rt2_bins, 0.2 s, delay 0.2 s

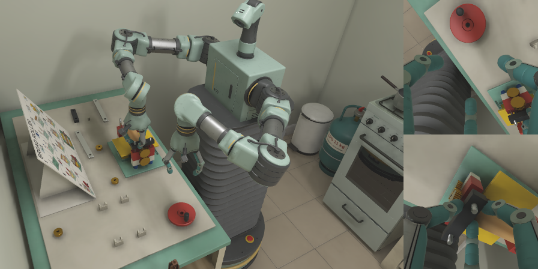R 459 -21 965, 0 -3 -100, 4 -100 3, 27, tips 0 -19 147, 16 15 148, -18 13 147. L 400 232 1041, 0 0 -100, 100 -1 0, 78, tips 0 47 146, 40 -24 147, -41 -23 147. Base. Camera 828 930 1847, -44 -64 -63, -86 50 9

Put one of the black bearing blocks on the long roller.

0 128 128 126 128 128 128 234 128 128 128 128 128 128 128 128 128 128 128 128 128 128 128 114 128 128 128 128 128 128 128 128 128 128 128 128
